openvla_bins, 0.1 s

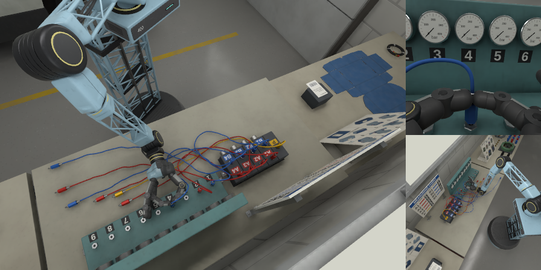R -122 265 757, 37 85 -38, -93 31 -21, 0, tips 0 -13 159, 30 94 177, 0 9 161, -30 95 176. Base. Camera 907, 6 -44 -89

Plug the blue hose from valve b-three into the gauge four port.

128 129 130 128 128 128 0 128 128 128 128 128 128 128 128 128 128 128 128 128 128 128
